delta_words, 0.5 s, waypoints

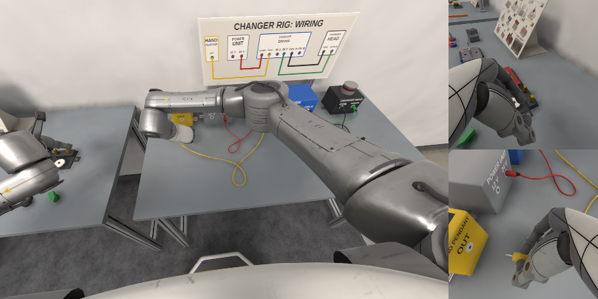R -183 575 512, -35 78 51, 93 36 9, 0, tips 18 39 121, 19 63 122, 7 49 67, -11 47 60. L -550 471 371, 5 82 57, 100 0 -8, 10, tips 17 -32 122, 18 -70 123, 7 -47 80, -11 -43 71. Base. Head -7 53. Camera 627, 0 80 60, 100 0 0

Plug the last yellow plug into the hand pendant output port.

R left 7 down 5 away 46 tipnear 1 cw 2 tipleft 13t503526488i505476486m500500501r500501500 L right 0 tipaway 0 close 1t500500500i500500500m500500499r500500500 B500500500
